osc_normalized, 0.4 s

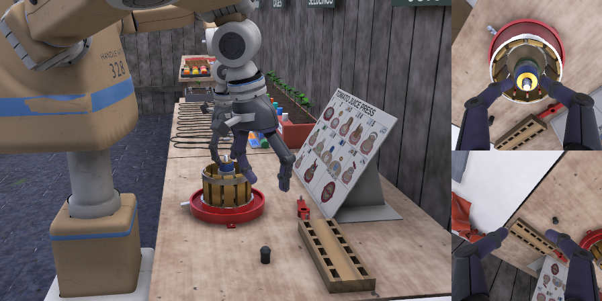R 375 -321 256, 21 2 -98, -59 80 -11, 56, tips 0 -37 146, 0 36 146. L 339 101 153, -1 1 -100, 70 71 0, 41, tips 0 29 146, 0 -28 146. Base. Camera 252 -998 533, 7 95 -31, 100 -9 -2

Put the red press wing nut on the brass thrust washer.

[0.000, 0.000, 0.000, 0.000, 0.000, 0.000, 0.10, 0.000, 0.000, 0.000, 0.000, 0.000, 0.000, 0.018, 0.029, 0.179, 0.001, 0.001, -0.014, 0.30, 0.000, 0.000, 0.000, 0.000, -0.016, 0.000, 0.000, 0.000, 0.000]
